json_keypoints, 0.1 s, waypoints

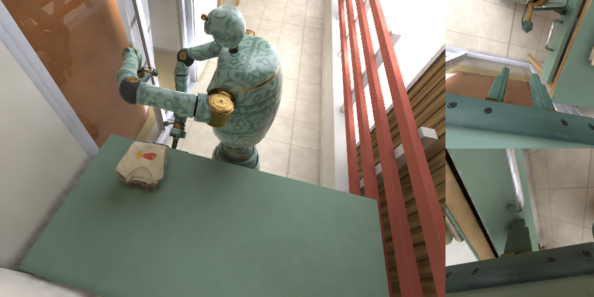R 333 193 726, -1 79 -61, 1 -61 -79, 0. L 507 64 960, -10 6 -99, -1 100 6, 36. Base. Camera -74 850 1811, 11 -56 -82, -96 -27 5
{"right": {"points": [334.3, 98.4, 799.8, 333.0, 199.3, 734.1, 333.2, 187.0, 718.3]}, "left": {"points": [519.8, 57.6, 1079.6, 507.1, 92.5, 962.1, 507.4, 36.4, 958.8]}, "base": [0.0, 0.0, 0.000]}

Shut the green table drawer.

{"right": {"points": [331.6, 112.4, 800.0, 331.2, 213.2, 734.1, 331.4, 200.9, 718.3]}, "left": {"points": [519.4, 57.5, 1080.2, 506.7, 92.3, 962.6, 507.0, 36.2, 959.4]}, "base": [-0.8, 0.1, 0.001]}
